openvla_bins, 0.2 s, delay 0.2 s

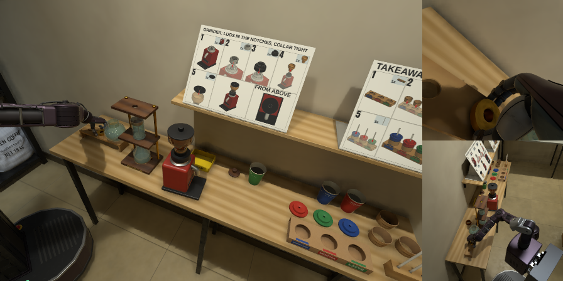R -606 -49 1217, 1 82 58, 58 -48 66, 43, tips 13 11 105, 20 67 105, 6 66 105, -8 34 54, -18 33 49. Base. Camera 867, 10 -76 -64

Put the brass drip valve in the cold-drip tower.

134 108 109 129 127 127 85 128 131 127 128 126 127 128 127 128 128 128 127 128 128 127 128 128 128
